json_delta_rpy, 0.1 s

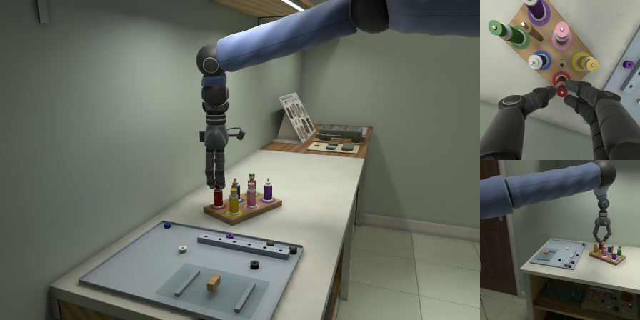R 857 -642 108, 0 -2 -100, -30 96 -2, 14, tips 0 -19 177, 15 18 178, -15 18 178. Base. Camera 408 299 450, 36 -90 -26, -93 -37 -1

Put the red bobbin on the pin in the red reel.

{"arm": {"grip": 0.12, "thumb": {"thumb_x": 0.0, "thumb_y": -1.0, "thumb_z": 0.0}}}
